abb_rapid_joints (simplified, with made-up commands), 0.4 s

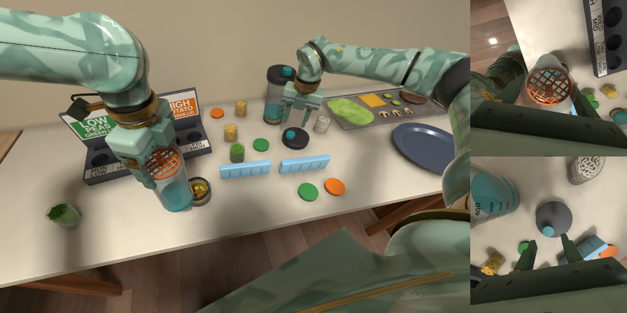R joints 90 65 -93 88 -122 97 43, 486 -432 104, 0 -1 -100, -77 -64 1, 48. L joints 125 9 -113 101 139 -81 155, 403 -3 217, 0 0 -100, 77 -64 0, 88. Torso joints 359. Base. Head -26 51. Camera 127 -33 530, 56 -28 -78, -44 -90 0
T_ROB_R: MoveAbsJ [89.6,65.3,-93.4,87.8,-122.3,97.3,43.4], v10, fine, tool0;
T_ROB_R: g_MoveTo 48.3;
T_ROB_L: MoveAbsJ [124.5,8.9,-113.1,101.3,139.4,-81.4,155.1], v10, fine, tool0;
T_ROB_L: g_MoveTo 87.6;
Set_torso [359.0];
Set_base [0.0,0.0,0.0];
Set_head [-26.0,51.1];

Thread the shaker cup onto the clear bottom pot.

T_ROB_L: MoveAbsJ [124.3,8.1,-113.0,100.3,139.7,-81.6,155.0], v10, fine, tool0;
T_ROB_L: g_MoveTo 77.5;
Set_base [0.0,-0.1,0.0];
